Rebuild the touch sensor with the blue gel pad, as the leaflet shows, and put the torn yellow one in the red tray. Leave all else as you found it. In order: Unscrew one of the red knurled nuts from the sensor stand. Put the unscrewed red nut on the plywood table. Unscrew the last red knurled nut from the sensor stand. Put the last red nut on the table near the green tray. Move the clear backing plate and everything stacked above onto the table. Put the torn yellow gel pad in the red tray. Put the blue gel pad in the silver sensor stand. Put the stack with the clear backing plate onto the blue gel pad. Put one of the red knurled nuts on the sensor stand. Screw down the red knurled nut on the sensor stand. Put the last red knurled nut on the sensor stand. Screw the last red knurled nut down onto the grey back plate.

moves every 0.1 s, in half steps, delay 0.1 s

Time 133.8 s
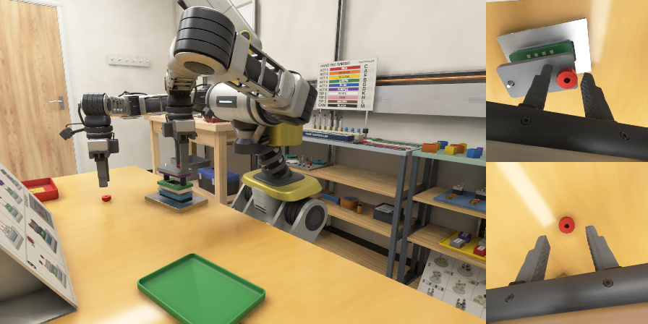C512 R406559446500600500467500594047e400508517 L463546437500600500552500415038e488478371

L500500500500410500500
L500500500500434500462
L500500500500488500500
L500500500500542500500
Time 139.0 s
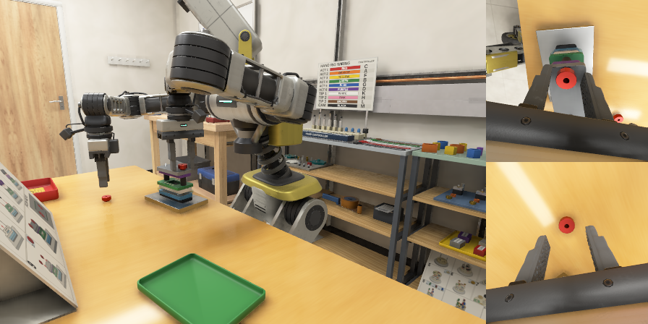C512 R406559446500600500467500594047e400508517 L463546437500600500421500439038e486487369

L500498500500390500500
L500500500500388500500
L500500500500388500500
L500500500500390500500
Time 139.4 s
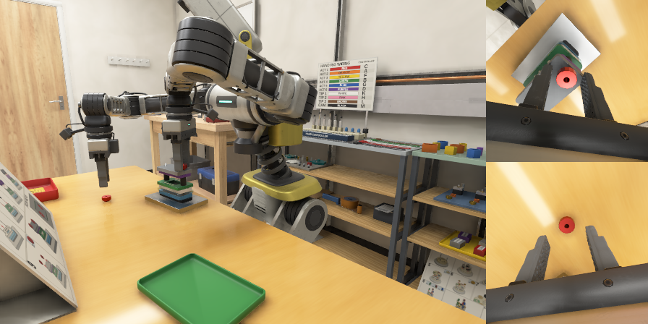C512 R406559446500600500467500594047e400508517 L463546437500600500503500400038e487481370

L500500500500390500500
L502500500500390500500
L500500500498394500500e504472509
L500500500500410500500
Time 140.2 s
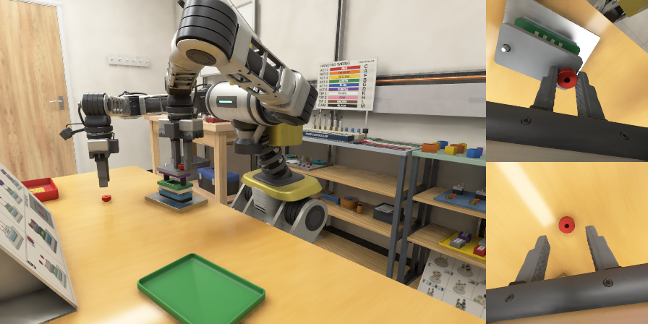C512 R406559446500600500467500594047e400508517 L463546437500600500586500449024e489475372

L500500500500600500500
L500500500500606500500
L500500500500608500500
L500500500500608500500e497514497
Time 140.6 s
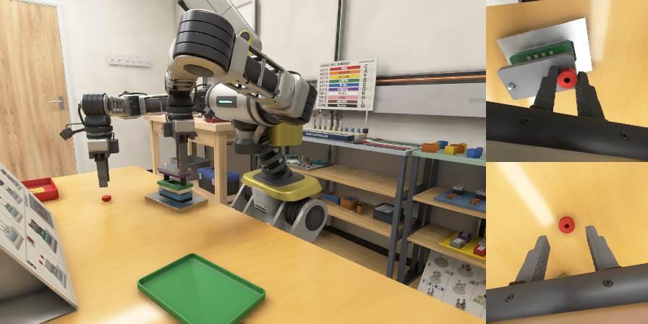C512 R406559446500600500467500594047e400508517 L463546437500600500529500404024e488479370

L500500500500608500500
L500500500500608500500
L500500500500608500500
L500500500500610500500
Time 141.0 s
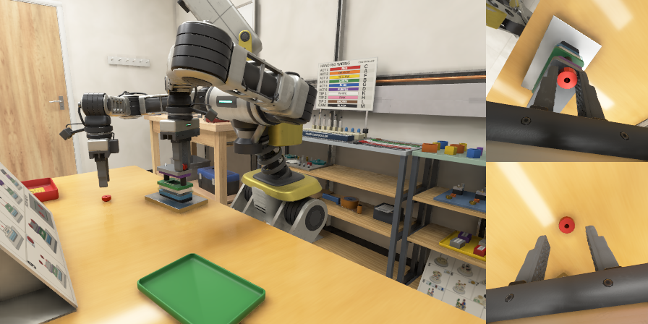C512 R406559446500600500467500594047e400508517 L463546437500600500451500413024e487483369

L500500500500610500500
L500500498500608500500e499512498
L500500498500608500500
L499500498500608500500
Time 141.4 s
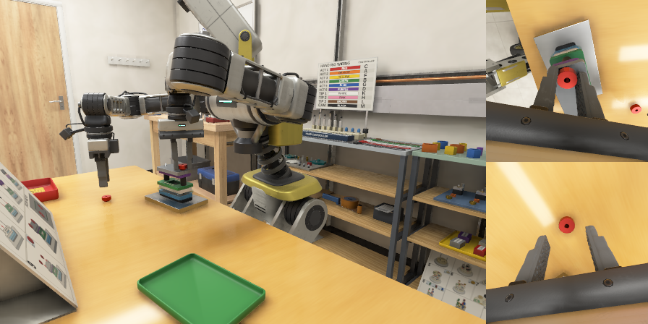C512 R406559446500600500467500594047e400508517 L463546437500600500403500477024e486487369

L499500498500608500500
L498500500500608500500
L498500500500608500500
L498500500500608500500e498508501
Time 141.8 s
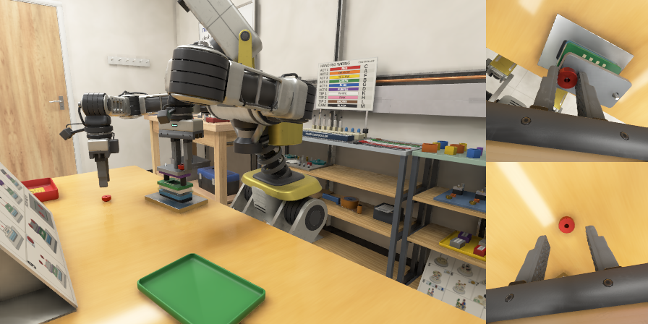C512 R406559446500600500467500594047e400508517 L463546437500600500423500563024e485492368

L498500500500608500500
L498500500500608500500
L498498500500608500500
L498498500500608500500
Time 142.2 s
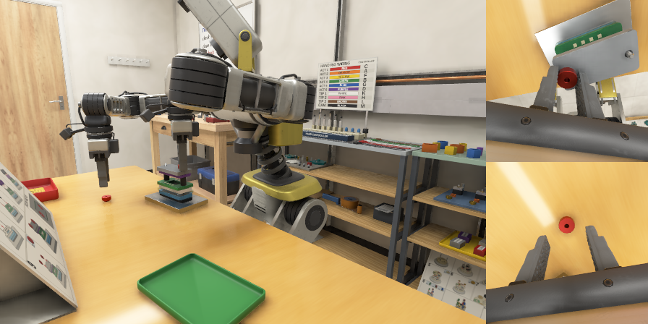C512 R406559446500600500467500594047e400508517 L463546437500600500483500599024e485494368

L498498500500608500500
L498498500500610500500e498506501
L498498500500606500500
L498498500500590500500
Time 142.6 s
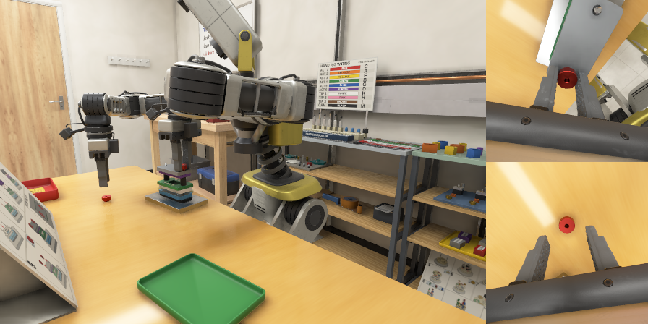C512 R406559446500600500467500594047e400508517 L463546437500600500560500580024e484497369

L498498500502570500500
L498498500502540500500
hold
hold
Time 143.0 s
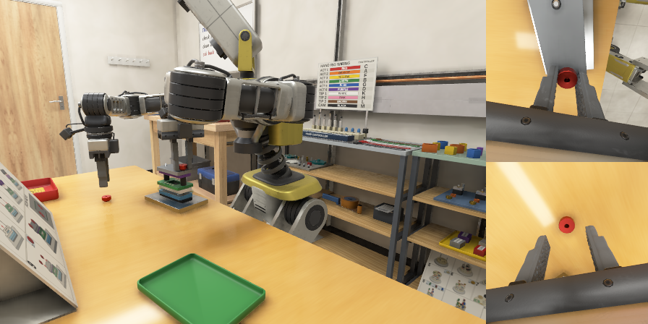C512 R406559446500600500467500594047e400508517 L463546437500600500588500547024e484499368

R500514500 L498498500500482500514
R500530500 L498500500500462500500
R498542500 L500500502500430500500
R500546498 L502500500500404500500e501482502
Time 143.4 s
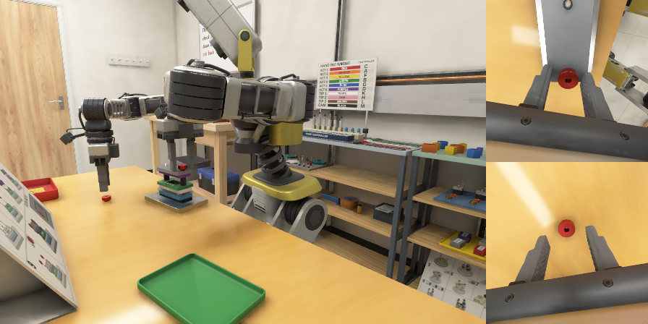C512 R406565446500600500467500594047e400510517 L463546437500600500571500571038e484498368

R500538500 L502500500500392500500
R500526500 L500500500500390500500
R500514500 L500500500500390500500
R500506500500500500460 L500500500500390500500
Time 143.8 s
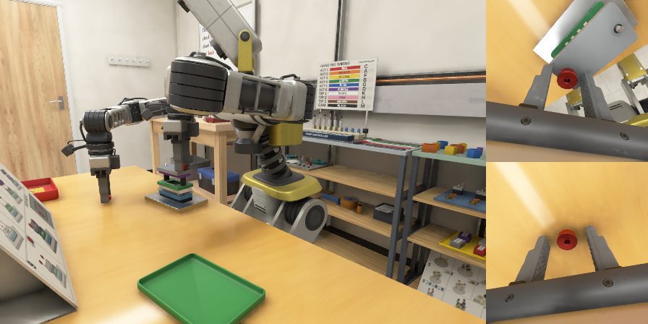C512 R406571446500600500467500594047e401513517 L463546437500600500507500600038e485495368

R500500500500500500460 L500500500502388500500
R500500500500500500464 L500500500502388500500e507482497
L500500500500390500500
L500500500500390500500
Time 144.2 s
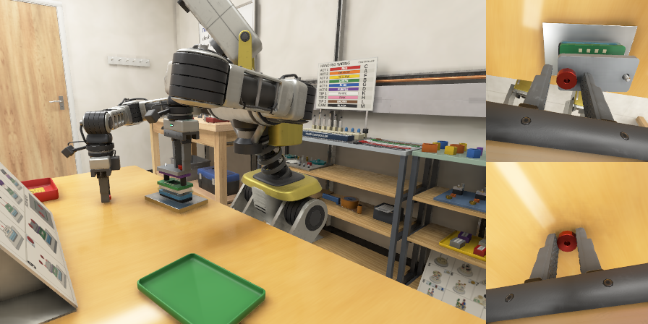C512 R406571445500600500467500594024e401514517 L463546437500600500430500572038e485493368

L500500500500390500500
L500500500500390500500
L500500500500390500500
L500500500500390500500e503478503
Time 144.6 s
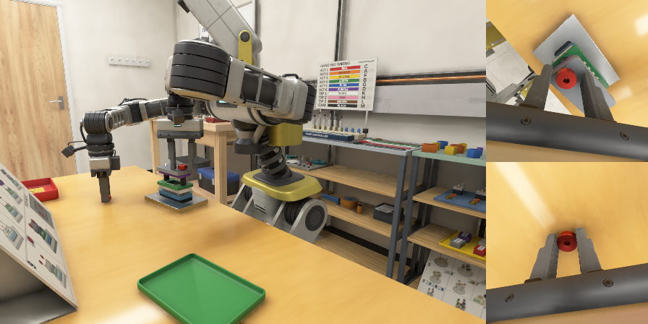C512 R406571445500600500467500594024e401514517 L463546437500600500400500497038e486490369

L500500500500390500500
L500498500500390500500
L500500500500388500500
L500500500500388500500
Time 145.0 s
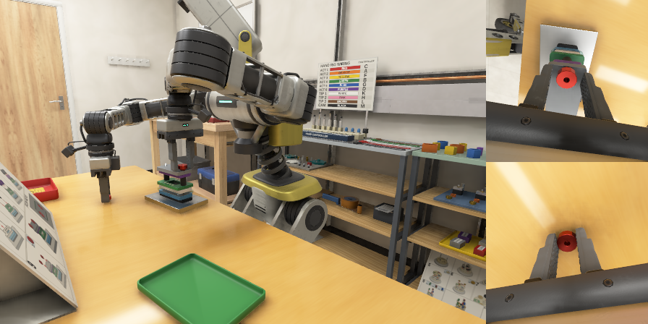C512 R406571445500600500467500594024e401514517 L463546437500600500435500424038e486485369

L500500500500390500500
L500500500500390500500e505474505
L500500500500390500500
L500500500500390500500
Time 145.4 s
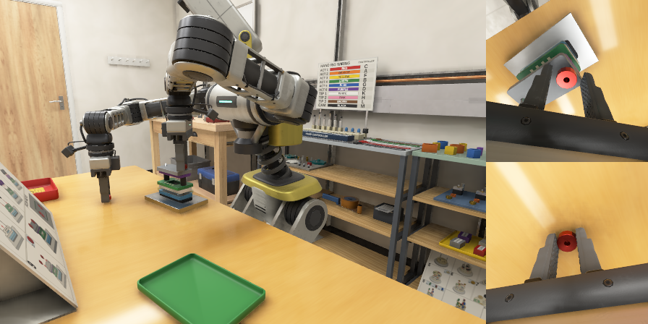C512 R406571446500600500467500594024e401514517 L463546437500600500523500403038e488480370

L500500500500390500500
L500498500500392500500
L500500500500408500500
L500500500500436500462
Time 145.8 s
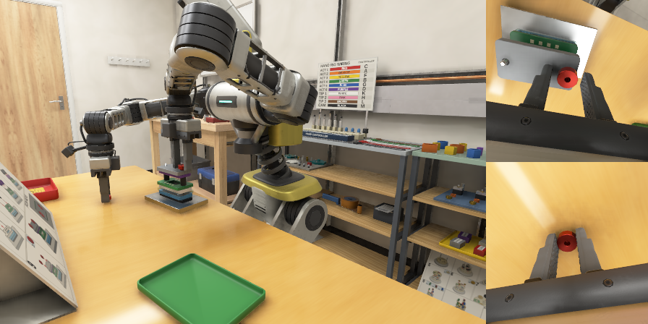C512 R406571446500600500467500594024e401514517 L463546437500600500581500441038e488477371

L502500500500490500500
L500500500500542500500
L500500500500578500500
L500500500500598500500e497512497
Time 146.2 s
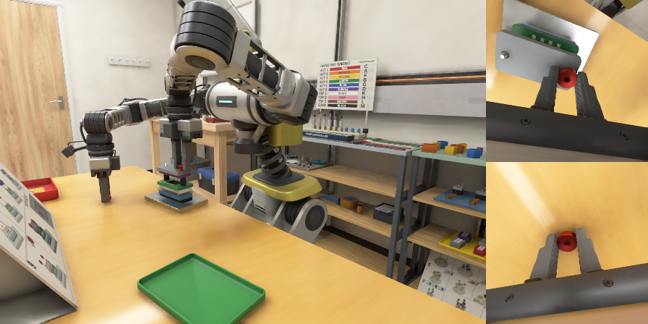C512 R406571445500600500467500594024e401514517 L463546437500600500578500438022e488476371

L500500500500606500500
L500500500500606500500
L500500500500606500500
L500500500500606500500
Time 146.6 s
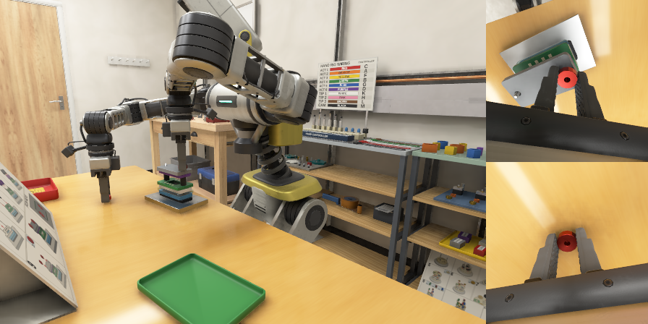C512 R406571446500600500467500594024e401514517 L463546437500600500511500401022e487480370

L500500500500606500500
L500500500500606500500
L500500498500608500500
L500500498500608500500e498512500
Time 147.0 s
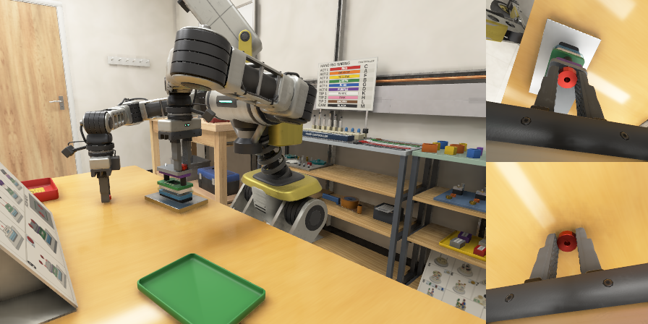C512 R406571446500600500467500594024e401514517 L463546437500600500436500423022e486485369

L500500498500606500500
L500500498500606500500
L500500498500606500500
L499500498500606500500
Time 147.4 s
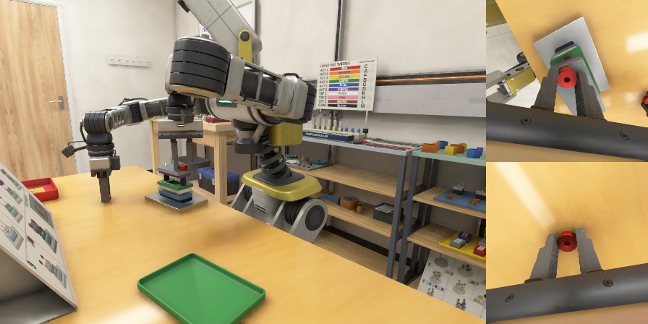C512 R406571446500600500467500594024e401514517 L463546437500600500400500493022e486488369

L499500498500606500500
L499500498500606500500e500506498
L499500498500608500500
L499500498500608500500
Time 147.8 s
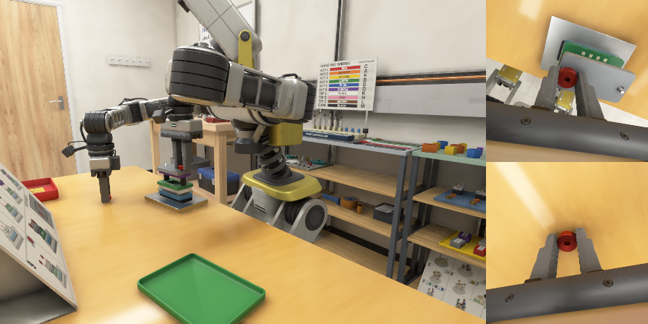C512 R406571446500600500467500594024e401514517 L463546437500600500433500574022e485492368

R500500500 L498500500500606500500
L498500500500604500500
L498498500500592500500
L498498500500578500500
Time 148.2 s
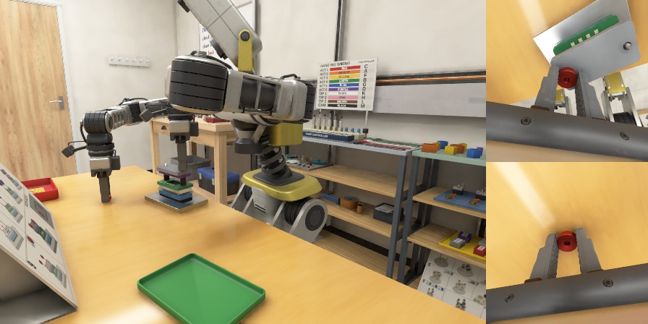C512 R406571446500600500467500594024e401514517 L463546437500600500495500600022e485495368

L498498500500572502500
L498498500500568502500
L498498500500558500500
L498498500500546500500
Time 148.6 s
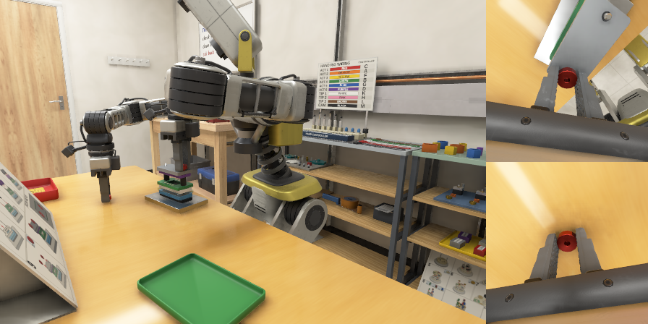C512 R406571446500600500467500594024e401514517 L463546437500600500544500590022e485497368

L500498500500528500500
hold
L500498502500506500500
hold
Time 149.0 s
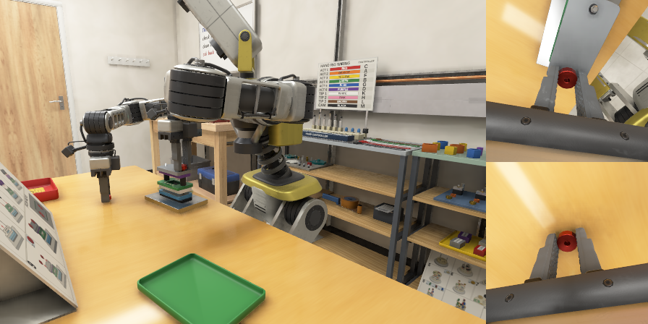C512 R406571446500600500467500594024e401514517 L463546437500600500557500582022e484498368

hold
R500484500500494500500 L500498500500502500522
R502468500500486500500 L500496500e502488499
R510450500500476500500 L500482500500502500500e502482500
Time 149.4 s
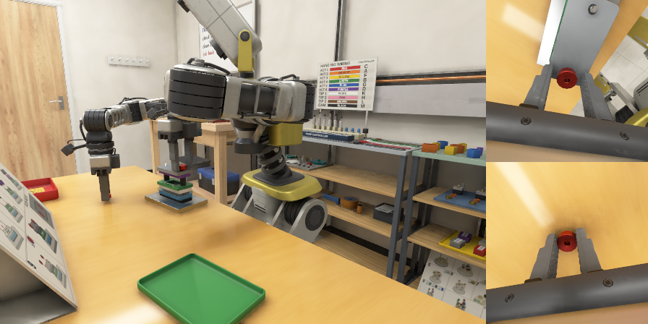C512 R406569445500600500464500593024e401513517 L463546437500600500558500582044e484498369

R520436503500468498500 L500464498500500500504
R534432504500464498500 L505448487500496500500
R550436505500462500500 L507442469500488500512
R558440505500460500500 L513458445500476500500
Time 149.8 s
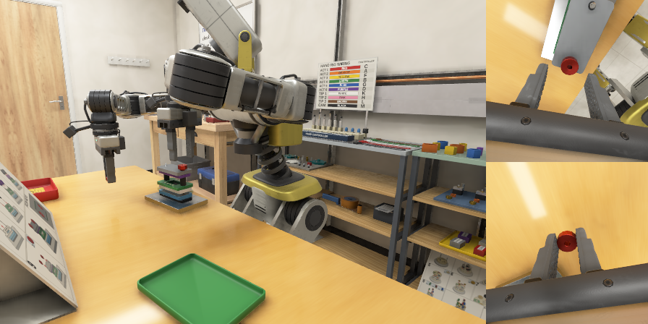C512 R412556446500600500442500582024e400508517 L464537435500600500556500583060e486493368

R562442506500462500500e499468485 L518480424500466500512
R565448505500462498500 L520492414500464500500
R569456506500462498500 L522494413500464500511
R570468508502462500500 L520494414500464500500
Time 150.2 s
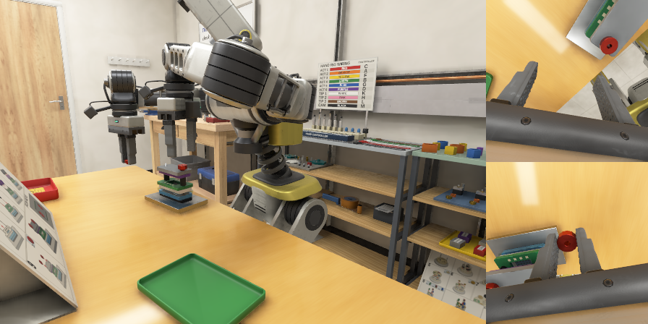C512 R426543447500600500421500561024e400501515 L467533418500600500534500594083e500492358

R574480507502462500500 L520492414500462498512
R576490507500462498500 L520492412500462498500
R572498506500466498500 L520494414498464500510e586504483
R556502505500474500500e505494470 L519494418498466500500
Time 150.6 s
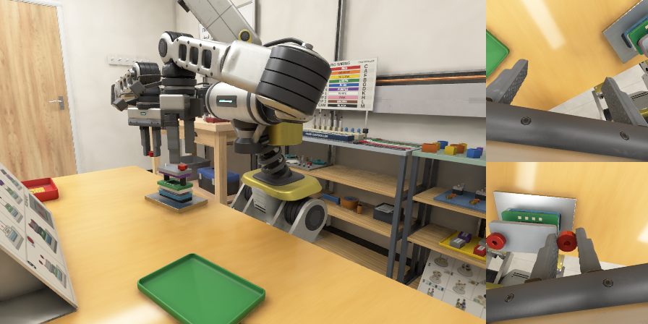C512 R444540449500600500406500534024e401499506 L472531397500600501503499600105e525494351

R538502503500484500500e502492482 L517492426498468500505
R518502502500492498500 L513494443498476500500
L509498463500484500500
R500500500 L504500482500492500500
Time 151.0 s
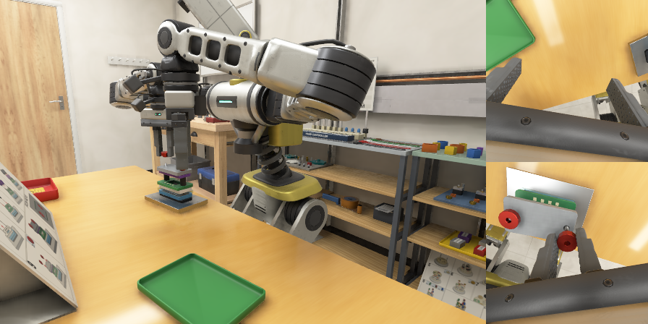C512 R449540450500600501403500526024e402498503 L475530385500600501485499599110e535495350

L501500494
hold
hold
R499508498
R499518496
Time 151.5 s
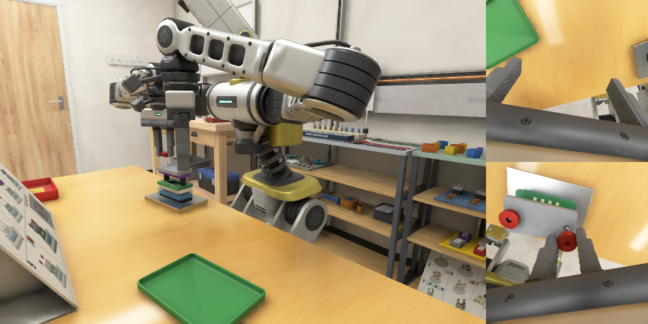C512 R449540450500600501403500526024e402498503 L475530384500600500483500599110e536496350

R499520496
R499518498
R498516500498500501500
R500514500498504501500
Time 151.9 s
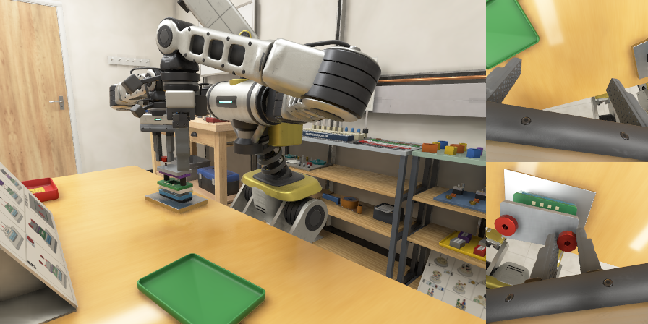C512 R448544449500600501403500526024e402500502 L475530384500600500484500599110e536496350

R500510500500528500500
R500510500500554500500
R500510500500578500500
R500510500500594500500
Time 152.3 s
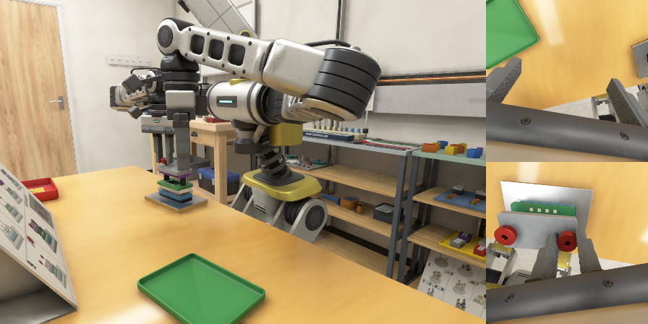C512 R448545449500600500411500545024e402500503 L475530384500600500484500599110e536495350

R502510500500602498500
R502510500500604498500e499490504
R502510500500604498500
R502510500500602500500
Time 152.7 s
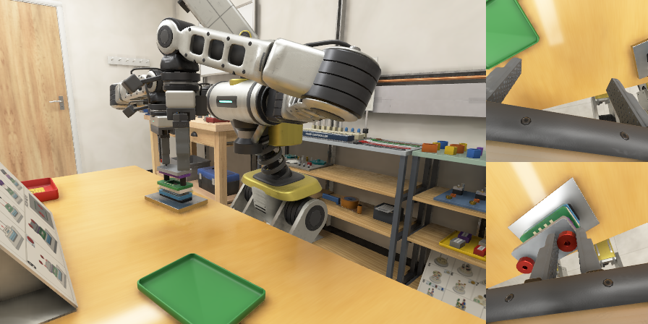C512 R448545449500600500463500593024e402498503 L475530384500600500484500599110e536495350

R502510500500602500500
R502510500500604498500
R502510500500604498500
R501510502500602498500
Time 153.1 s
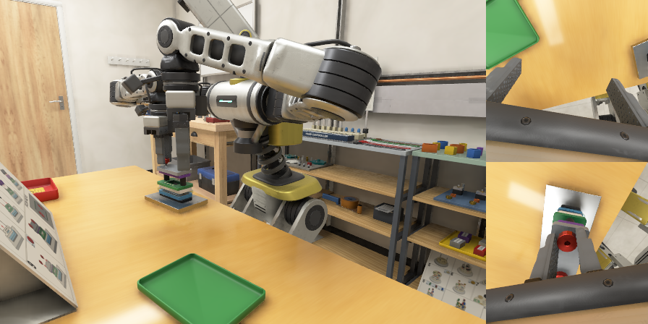C512 R448545449499600500538501592024e402497503 L475530384500600500484500599110e536495350

R501510502500602498500e501492502
R501510502500604498500e501490502
R502510500500604498500e502490500
R502510500500602498500
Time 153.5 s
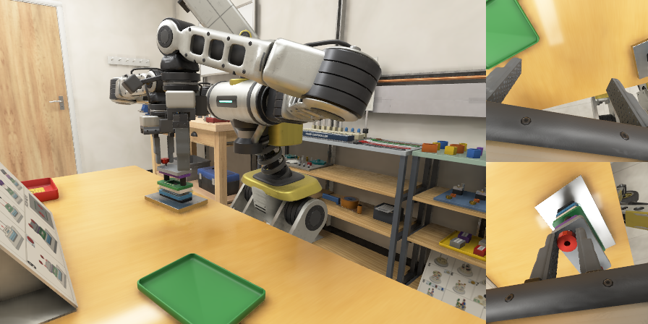C512 R448545449500600500592500540024e402494504 L475530384500600500484500599110e536495350

R502510500500602498500
R502510500500604500500
R502510500502604500500
R502510500500602498500
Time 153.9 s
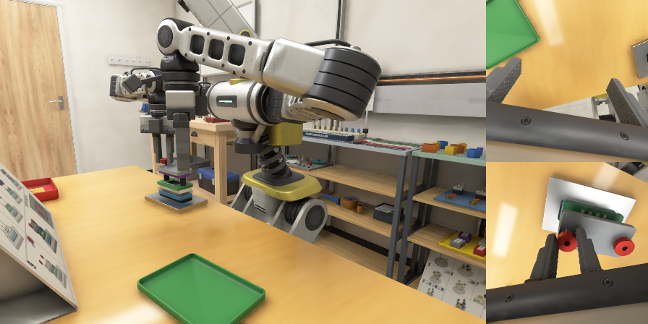C512 R448545449500600499594500465024e402492504 L475530384500600500484500599110e536495350

R500510500500602498500e501488504
R500510502500604498500
R502510500500604500500
R502510500500602500500
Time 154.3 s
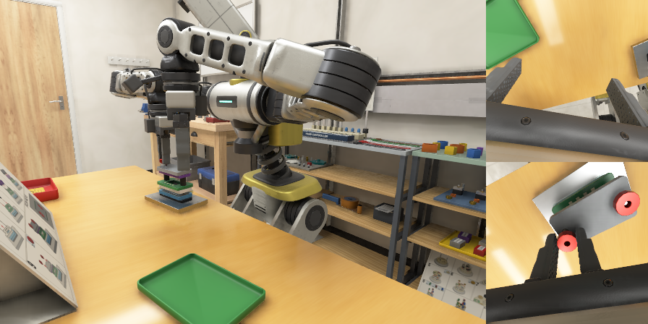C512 R448545449500600500543500410024e402489505 L475530384500600500484500599110e536496350

R502510500500602500500
R502510500500600498500
R502510500500588498500e501488502
R502510500500570500500
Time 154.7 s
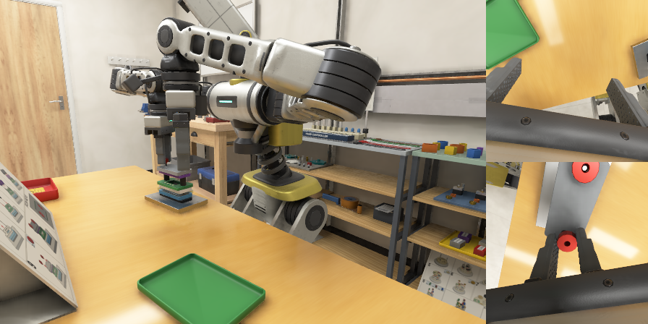C512 R448545449500600500470500405024e403487505 L475530384500600500484500599110e536495350

R502510500500540500500
hold
R502510500500504498500
hold
